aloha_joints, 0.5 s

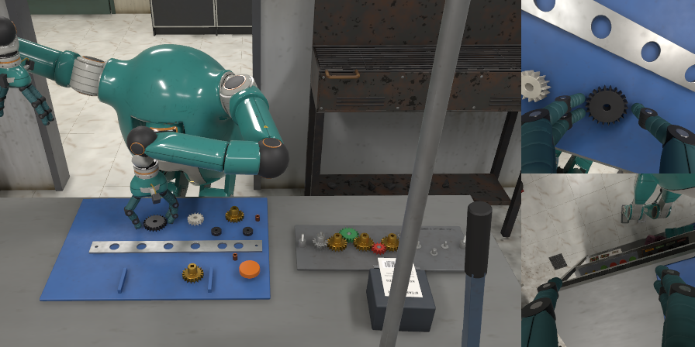R joints 138 111 -72 131 128 -108 -33, 301 -319 211, 0 0 -100, 0 100 0, 126, tips 0 -75 146, 12 74 147, -12 74 147. L joints 102 56 -62 118 -88 97 31, 426 94 24, 0 0 -100, 58 -81 0, 65, tips 0 42 145, 12 -40 146, -12 -40 146. Torso joints 389. Base. Camera 1402 625 902, -80 -20 -56, -24 97 0
[1.788, 0.970, -1.091, 2.062, -1.539, 1.685, 0.540, 0.51, 0.000, 0.042, 0.145, 0.012, -0.040, 0.146, -0.012, -0.040, 0.146, 2.409, 1.937, -1.263, 2.292, 2.237, -1.880, -0.583, 1.00, 0.000, -0.075, 0.146, 0.012, 0.074, 0.147, -0.012, 0.074, 0.147, 0.389, 0.000, 0.000, 0.000]

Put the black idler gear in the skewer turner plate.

[1.788, 0.971, -1.090, 2.063, -1.538, 1.684, 0.541, 0.41, 0.000, 0.033, 0.146, 0.012, -0.034, 0.147, -0.012, -0.033, 0.147, 2.409, 1.936, -1.263, 2.291, 2.238, -1.881, -0.583, 1.00, 0.000, -0.075, 0.146, 0.012, 0.074, 0.147, -0.012, 0.074, 0.147, 0.389, 0.000, 0.000, 0.000]
